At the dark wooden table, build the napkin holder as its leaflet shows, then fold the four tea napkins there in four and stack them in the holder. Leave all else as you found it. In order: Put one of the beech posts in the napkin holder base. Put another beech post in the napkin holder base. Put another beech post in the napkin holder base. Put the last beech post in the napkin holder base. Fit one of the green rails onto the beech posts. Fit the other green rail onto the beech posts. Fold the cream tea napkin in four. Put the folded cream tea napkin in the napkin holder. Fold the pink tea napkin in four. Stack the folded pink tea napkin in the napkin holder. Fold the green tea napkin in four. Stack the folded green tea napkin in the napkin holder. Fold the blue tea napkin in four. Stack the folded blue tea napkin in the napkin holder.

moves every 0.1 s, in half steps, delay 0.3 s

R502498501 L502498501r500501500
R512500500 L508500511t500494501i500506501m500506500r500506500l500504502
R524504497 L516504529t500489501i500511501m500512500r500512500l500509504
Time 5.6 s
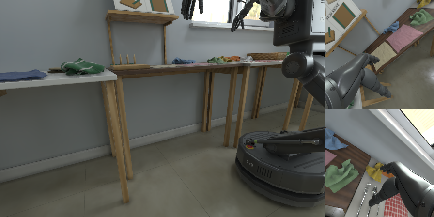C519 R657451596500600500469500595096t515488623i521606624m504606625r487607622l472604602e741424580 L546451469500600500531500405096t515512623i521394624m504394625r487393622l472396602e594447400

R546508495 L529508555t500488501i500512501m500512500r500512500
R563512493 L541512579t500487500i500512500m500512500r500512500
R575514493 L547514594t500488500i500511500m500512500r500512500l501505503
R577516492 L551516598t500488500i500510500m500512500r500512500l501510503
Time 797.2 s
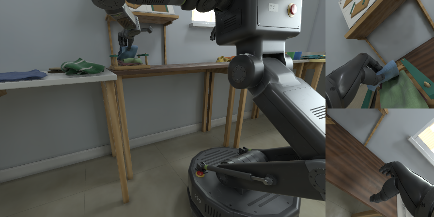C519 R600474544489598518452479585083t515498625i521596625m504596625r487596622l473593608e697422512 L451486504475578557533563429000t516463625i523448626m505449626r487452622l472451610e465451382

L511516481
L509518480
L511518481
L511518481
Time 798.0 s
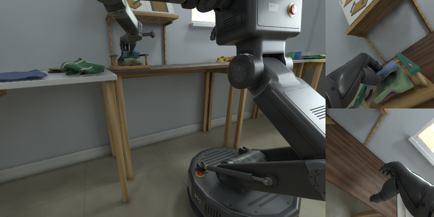C519 R600474544489598518452479585083t515498625i521596625m504596625r487596622l473593608e697422512 L455493496475578557533563429000t516463625i523448626m505449626r487452622l472451610e467448377

hold
hold
hold
hold
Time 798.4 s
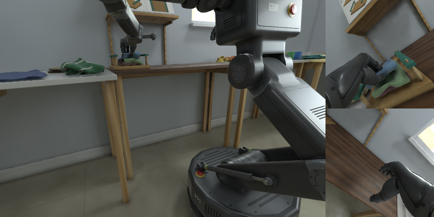C519 R600474544489598518452479585083t515498625i521596625m504596625r487596622l473593608e697422512 L456495495475578557533563429000t516463625i523448626m505449626r487452622l472451610e468448376

hold
L503500499
L505500498
L508504498501498503500
L508504498
L511506497
L508504498
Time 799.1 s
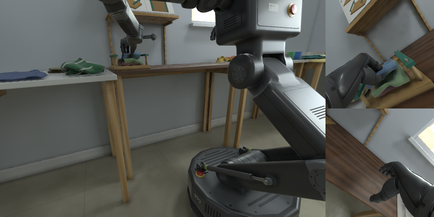C519 R600474544490598518452479585083t515498625i521596625m504596625r487596622l473593608e697422512 L456495495475578557533563429000t516463625i523448626m505449626r487452622l472451610e468448376

L508504498
L507502499
L505500498
hold
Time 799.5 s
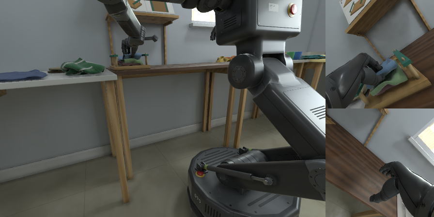C519 R600474544489598518452479585083t515498625i521596625m504596625r487596622l473593608e697422512 L457497494473577557533563430000t516463625i523448626m505449626r487452622l472451610e468448376

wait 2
Lt502478492i497511496m500505497r500499500l500498500
Lt500491496i498500499m499496499r500492500l499493500
Lt500506499i499486501m499487500r499483500l499483500
Lt500511500i500484500m500484500r500486500l500482500
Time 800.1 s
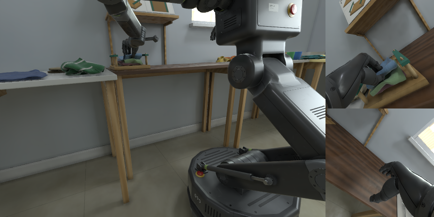C519 R600474544489598518452479585083t515498625i521596625m504596625r487596622l473593608e697422512 L458497494473578557533563430000t516463625i523448626m505449626r487452622l472451610e468448376

Lt500514501i500486499m500487500r501492499
Lt500508500i500495499m500494500r501493499l501494499
Lt500503500
hold
